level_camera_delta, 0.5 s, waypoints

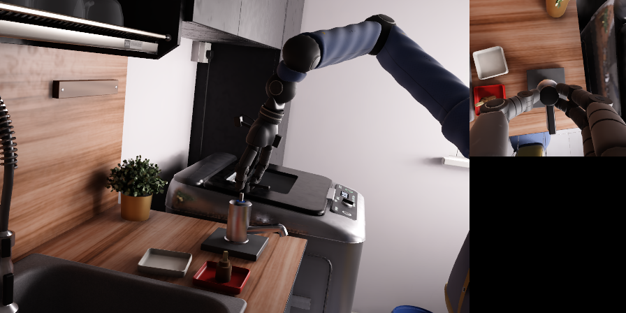R 59 307 1255, -24 96 12, 40 -2 92, 25, tips 0 -24 175, 15 23 178, -15 24 178. Camera 490, 2 19 98, 99 -11 0

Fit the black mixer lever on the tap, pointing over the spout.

R500510500500500500485t500520492i500482494m500483494
